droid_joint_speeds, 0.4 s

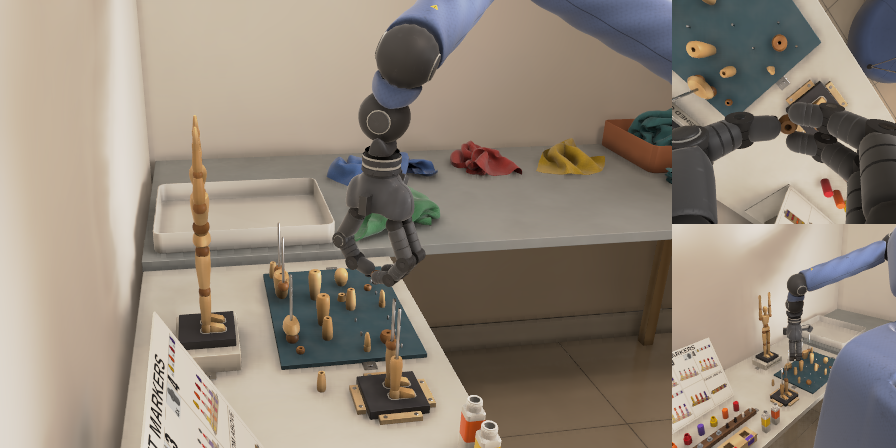R joints 118 23 -114 113 -69 18 17, 684 -32 166, 2 0 -100, -94 33 -1, 5, tips 0 -15 158, 15 13 160, -15 13 160. Torso joints 565. Camera 471 1027 709, 23 -89 -39, -97 -26 2

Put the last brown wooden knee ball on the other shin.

[0.03, -0.25, 0.16, 0.08, 0.01, 0.05, -0.16, 0.99, 0.000, 0.000, 0.000, 0.000, 0.000, 0.000, 0.000, 0.000, 0.000, 0.000]
